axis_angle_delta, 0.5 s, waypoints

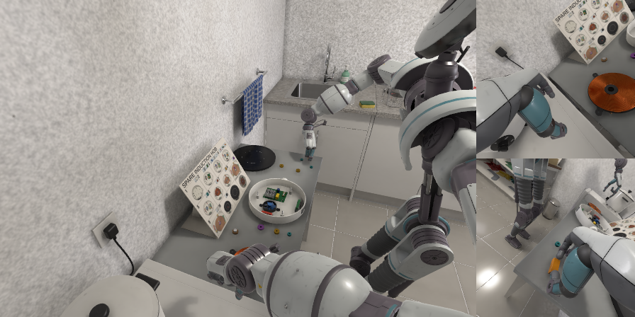R 414 -500 797, -1 -1 -100, -16 99 -1, 18, tips 24 31 134, 25 84 135, 9 54 80. L 522 500 955, 1 0 -100, -95 31 -1, 50, tips 21 -10 153, 21 -106 155, 8 -54 93. Base. Camera 301 879 1702, 33 -76 -56, -93 -37 -4

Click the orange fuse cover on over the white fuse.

right position: 0.3 1.4 3.9; rotation: -0.07 -0.32 -0.95 0.6; gripper: 0.3; thumb: 0.0 0.6 -0.3; index: 0.1 -0.8 -0.3; middle: 0.0 0.1 -0.1
left position: 0.0 0.0 0.0; gripper: 4.9; thumb: 0.0 0.0 0.0; index: 0.0 0.0 0.0; middle: 0.0 0.0 -0.1
base: 0.0 0.0 0.0
